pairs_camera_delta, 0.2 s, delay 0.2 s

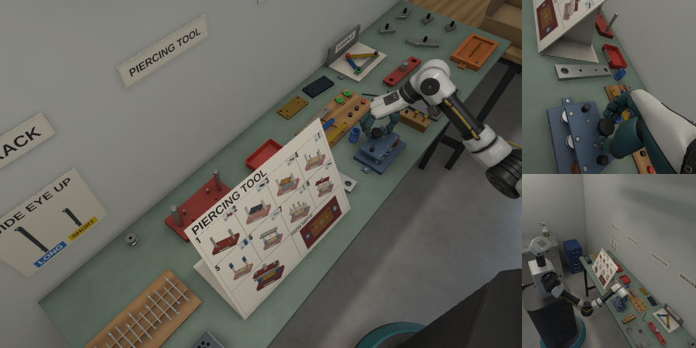R 352 -128 1112, 3 58 81, -100 3 1, 35, tips 15 23 124, 24 73 125, 6 73 125, -9 40 58, -22 40 53. Base. Camera 917, -2 -58 -82

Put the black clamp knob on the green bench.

position x=-1 y=+2 z=-1 rotation rx=+1.0 ry=+29.0 rz=+40.8 grip=+1 thumb thumb_x=+0 thumb_y=-3 thumb_z=+0 index index_x=+0 index_y=-1 index_z=+0 middle middle_x=+1 middle_y=+0 middle_z=+0 ring ring_x=+0 ring_y=-1 ring_z=+4 little little_x=+0 little_y=+0 little_z=+3 | base forward=+0 left=+0 turn_left=+0.0
